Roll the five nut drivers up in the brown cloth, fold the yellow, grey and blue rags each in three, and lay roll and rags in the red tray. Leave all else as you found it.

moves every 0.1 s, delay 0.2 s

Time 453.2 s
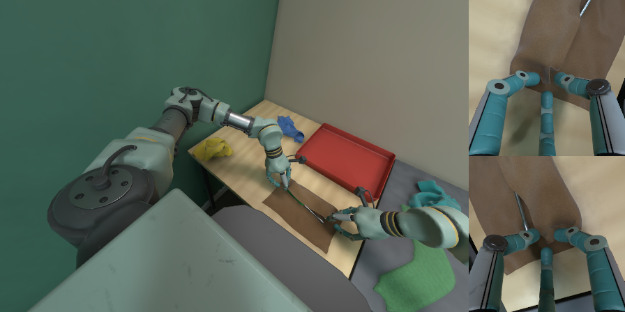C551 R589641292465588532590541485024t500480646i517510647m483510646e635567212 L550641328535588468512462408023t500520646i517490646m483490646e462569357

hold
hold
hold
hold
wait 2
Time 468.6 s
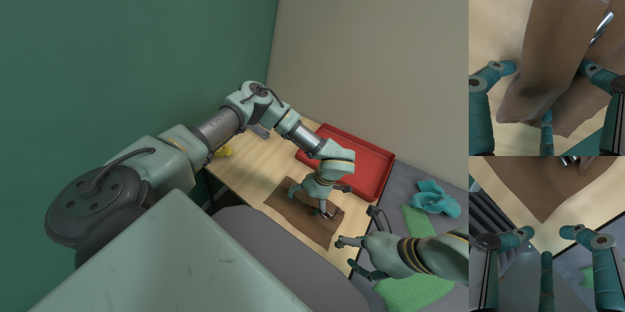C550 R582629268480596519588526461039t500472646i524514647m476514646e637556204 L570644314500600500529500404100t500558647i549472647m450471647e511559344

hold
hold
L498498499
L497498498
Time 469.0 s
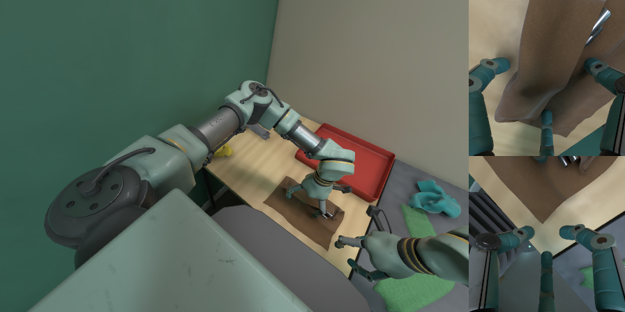C550 R582629268480596519588526461039t500472646i524514647m476514646e637556204 L569643313500600500529500404108t500562646i554469647m447469646e511559344

hold
hold
hold
hold
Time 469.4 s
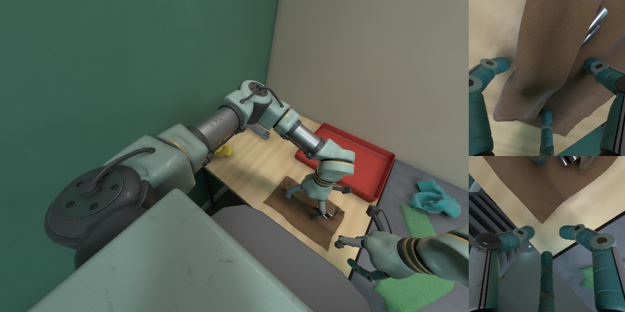C550 R582629268480596519588526461039t500472646i524514647m476514646e637556204 L569643313500600500529500404108t500562646i554469647m447469646e511559344

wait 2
L498494499
L498488499
L498480499
L498475500
L498476500
L498481500
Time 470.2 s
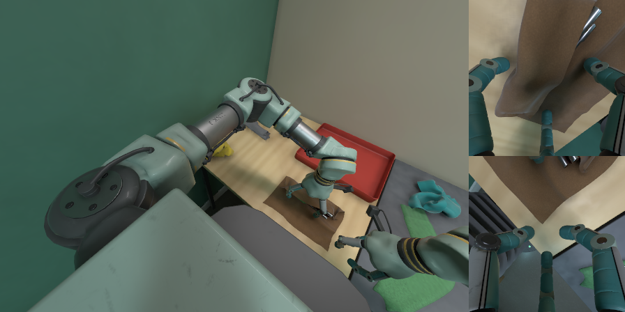C550 R582629268480596519588526461039t500472646i524514647m476514646e637556204 L569640312500600500529500404108t500562646i554469647m447469646e510556344

hold
hold
L499498499
hold
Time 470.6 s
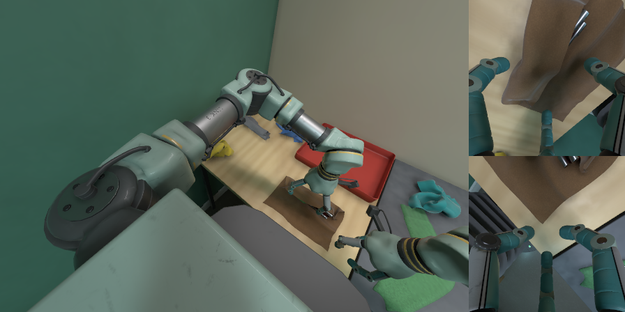C550 R582629268480596519588526461039t500472646i524514647m476514646e637556204 L569633312500600500529500404108t500562646i554469647m447469646e510552345

hold
R497500501498500499500 L494497500500499500500t500490500i493504500m508505500
R495501502497501498500 L489496500500498500500t500486500i490506500m511506500
R493502504496501496500 L483495501500497500500i490506500m511506500
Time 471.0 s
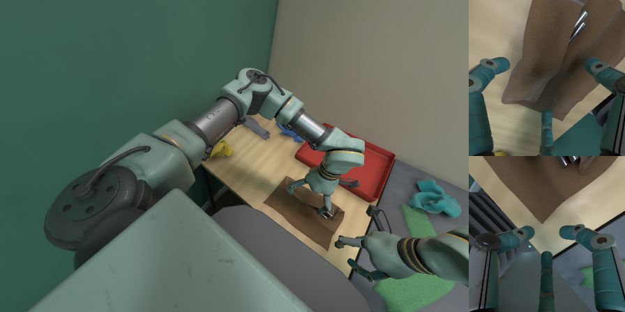C550 R582629268480596519588526461039t500472646i524514647m476514646e637556204 L569633312500600500529500404108t500562646i554469647m447469646e510552345

R493502505496501495500 L481494501500496500500i490506500m511506500
R493503505496500495500 L480494501500496500500i489506500m511506500
R493503505496501496500 L480494500500496500500t500498500i490506500m510506500
R494503504496501496500 L480495499500496500500t500491500i490506500m510506500
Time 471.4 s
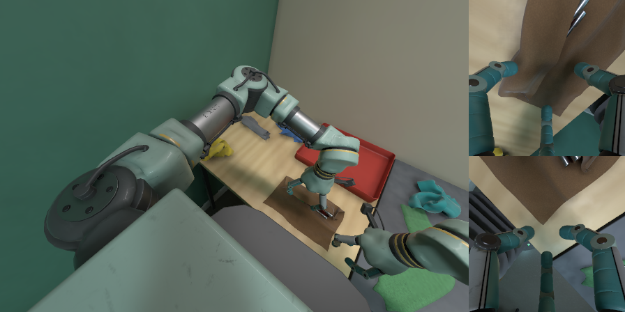C550 R581630269484597515589521459039t500472646i524514647m476514646e636556210 L564632313500600500532500405082t500549646i543475647m458476646e506551347

R494502504496501496500 L480496499500496500500t500488500i489506500m510506500
R494502504497501496500 L480498499500496500500t500488500i490506500m508505500
R494502504497501497500 L479500499500496500500t500489500i495502500m504502500
R495503503498501497500 L479502499500496500500t500496500m501500500
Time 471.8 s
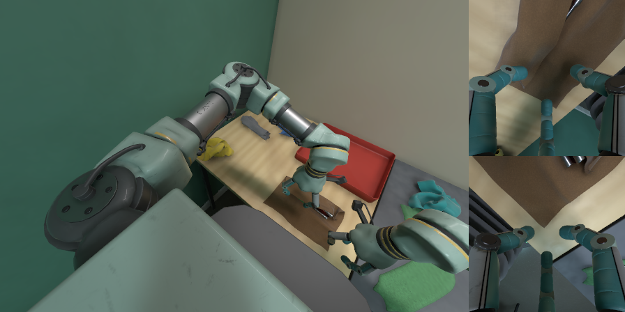C550 R579631271489599510589515457039t500472646i524514647m476514646e635555218 L558630312500600500537500407058t500541646i531482647m470483646e501550349

R496503502497500497500 L480503499500496500500t500497499i494503498m506503498
R496502502498500497500 L480504498500496500500t500498500i498501500m501501500
R496501503498501498500 L481504498500496500500t500498500i498502499m502501500
R496502503498501498500 L480504498500496500500t500495499i495503498m504503498
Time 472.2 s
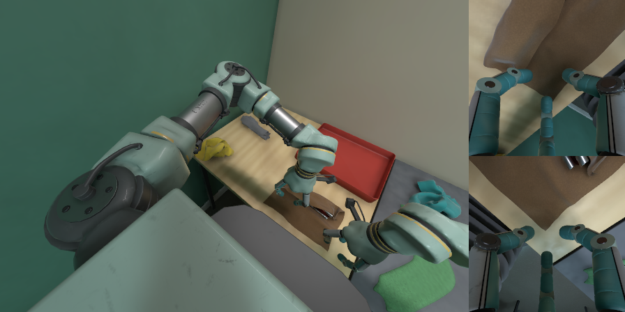C551 R578633272493599507589510456039t500472646i524514647m476514646e633555224 L551631312501600500541500409044t500532646i525485646m475485646e496550351

R496502503498501498500 L481504498500496500500t500501500i500500501m499500500
R496502502498501497500 L480504498500496500500t500498499i497502499m503502499
R496502502498501497500 L480504498500496500500t500499501i503498502m497498502
R496502502498501497500 L480504498500496501500t500499500i499501499m501501500
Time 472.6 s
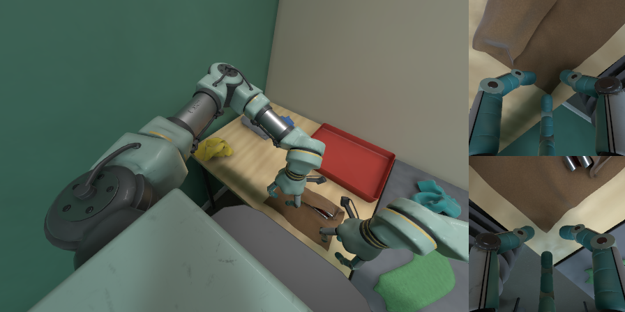C551 R577634273495600504589506455039t500472646i524514647m476514646e632555228 L544633312501600500546500411036t500529645i521488645m479488645e492552353

R496502503498500498500 L481504498500496501500t500496499i495503498m505503498
R496502502498501498500 L483503498500496500500t500500501i502499501m498499501
R497501501498501498500 L486502498
L491501499i505497502
